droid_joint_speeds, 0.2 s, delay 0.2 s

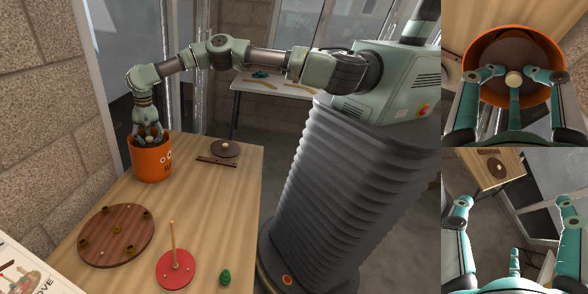R joints 49 56 -34 134 -111 75 -135, 417 -115 1102, 28 77 -57, 95 -13 29, 142, tips 0 -82 147, 71 41 147, -71 41 147. L joints 94 40 119 50 43 82 9, 364 731 905, 2 -1 -100, -45 89 -2, 38, tips 0 27 146, 23 -14 146, -23 -13 146. Torso joints 404. Base. Camera -377 776 1366, 74 -36 -56, -39 -92 7

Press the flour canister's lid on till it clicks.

[0.00, 0.00, 0.00, 0.00, 0.00, 0.00, 0.00, 0.00, 0.000, 0.000, 0.000, 0.000, 0.000, 0.000, 0.000, 0.000, 0.000, 0.18, -0.05, -0.11, 0.12, -0.08, 0.07, -0.06, 0.73, 0.000, 0.000, 0.000, 0.000, 0.000, 0.000, 0.000, 0.000, 0.000, 0.000, 0.000, 0.000, 0.00]
